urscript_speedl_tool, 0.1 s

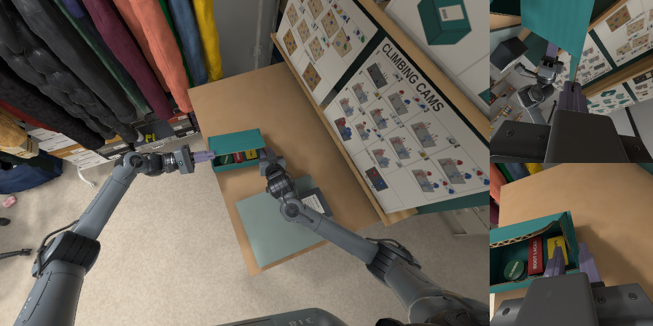R 86 733 332, -14 54 83, 99 2 15, 24. L -122 658 287, 98 0 20, -13 -76 64, 2. Base. Head -9 69. Camera 855, 0 93 36, 100 0 0

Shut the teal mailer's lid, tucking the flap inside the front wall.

speedl(in_tool([0.143, 0.152, -0.051, -0.67, -0.82, -0.37]), a=5) # right
rq_move(216) # right
speedl(in_tool([0.000, 0.000, 0.000, 0.00, 0.00, 0.00]), a=5) # left
rq_move(255) # left
set_base([0.000, 0.000, 0.00])
set_head([0.00, 0.00])
